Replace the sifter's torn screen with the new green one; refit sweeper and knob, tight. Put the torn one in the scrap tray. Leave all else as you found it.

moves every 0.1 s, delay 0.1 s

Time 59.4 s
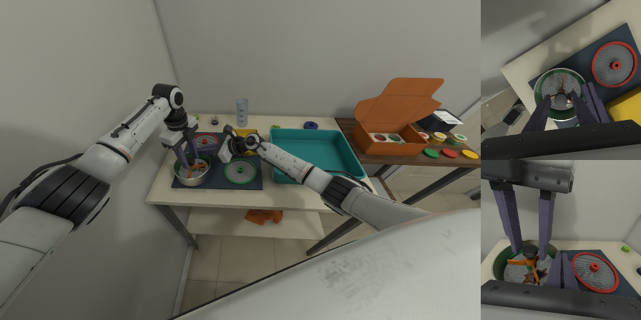C549 R454622372412541525528500596003e565589300 L452620354500600500559500580050e433555281

L500500501500552500500
L500501500500544500500
L500500500500534500460
L500500500500520500460
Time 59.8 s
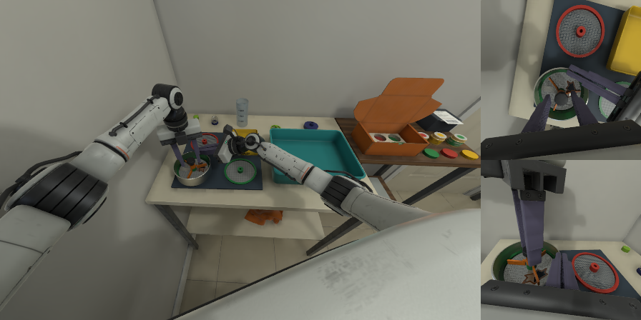C549 R454622372412541525528500596003e565589300 L452619354500600500599500515050e432555281

L500500500500508500460
L500500500500502500460
L499500500500500500469
hold
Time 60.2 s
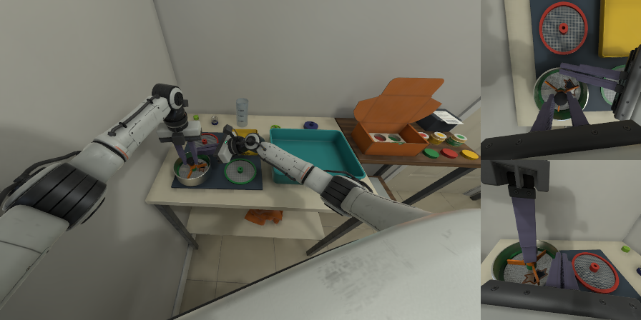C549 R454622372412541525528500596003e565589300 L453619354500600500600500508030e432555281

hold
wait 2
L499500500500485500500
L499500500500469500500e499498501
L500500500500458500500
